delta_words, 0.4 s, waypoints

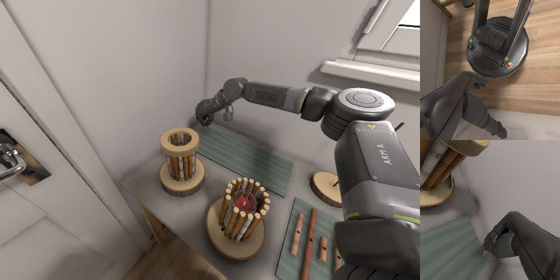R 3 374 543, 4 95 32, -99 1 10, 0, tips 15 39 125, 17 51 126, 6 44 71, -9 40 64, -21 40 57. L -298 633 -64, -48 88 -4, -88 -48 2, 96, tips 15 12 123, 21 -106 124, 4 -106 125, -13 -107 122, -28 -104 102. Base. Head -24 32. Camera 1272, 4 65 76, 100 -7 0

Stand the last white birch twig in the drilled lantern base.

R left 16 down 93 near 40 tipnear 19 tipleft 2t500503499i500497499m500500500r500500500l500500500 L right 0 B500500500
